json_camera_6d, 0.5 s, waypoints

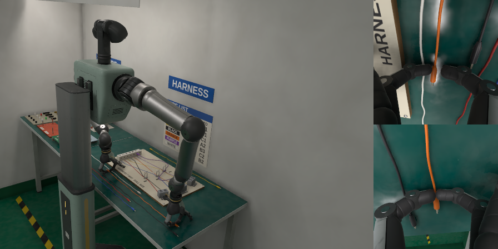R -61 502 1468, -5 93 36, 72 -21 66, 0, tips 0 -9 128, 23 95 136, 0 8 130, -23 94 136. L -502 306 1888, -1 91 41, -73 28 -63, 11, tips 0 16 128, 23 -100 131, 0 -13 131, -23 -103 129. Base. Camera 977, 9 -94 -34
{"right": {"position": [-0.061, 0.502, 1.468], "rotation": [-0.690, -0.294, 0.662, 0.722, -0.214, 0.657], "gripper": 0.000, "thumb": [0.000, -0.009, 0.128], "index": [0.023, 0.095, 0.136], "middle": [0.000, 0.008, 0.130], "ring": [-0.023, 0.094, 0.136]}, "left": {"position": [-0.502, 0.306, 1.888], "rotation": [0.685, 0.305, -0.662, -0.729, 0.276, -0.627], "gripper": 0.011, "thumb": [0.000, 0.016, 0.128], "index": [0.023, -0.100, 0.131], "middle": [0.000, -0.013, 0.131], "ring": [-0.023, -0.103, 0.129]}, "base": [0.000, 0.000, 0.000]}

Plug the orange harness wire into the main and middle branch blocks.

{"right": {"position": [-0.064, 0.506, 1.467], "rotation": [-0.683, -0.291, 0.671, 0.728, -0.190, 0.659], "gripper": 0.000, "thumb": [0.000, 0.000, 0.123], "index": [0.023, 0.089, 0.140], "middle": [0.000, -0.007, 0.121], "ring": [-0.023, 0.087, 0.140]}, "left": {"position": [-0.499, 0.307, 1.890], "rotation": [0.686, 0.297, -0.664, -0.728, 0.282, -0.625], "gripper": 0.000, "thumb": [0.000, 0.011, 0.130], "index": [0.023, -0.103, 0.129], "middle": [0.000, -0.005, 0.131], "ring": [-0.023, -0.102, 0.129]}, "base": [-0.001, 0.000, 0.000]}
